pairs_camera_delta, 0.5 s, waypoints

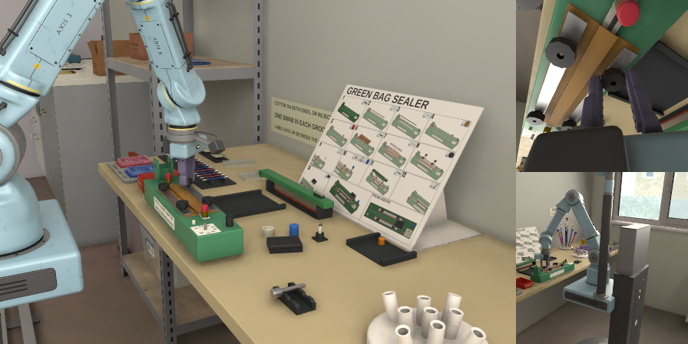R -162 16 1144, 0 96 28, 34 -26 90, 23. Base. Camera 417, 0 -96 -28

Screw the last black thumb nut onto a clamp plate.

position x=-4 y=+1 z=+4 rotation rx=+0.0 ry=+29.1 rz=+8.5 grip=-23 | base forward=+0 left=+0 turn_left=+0.0
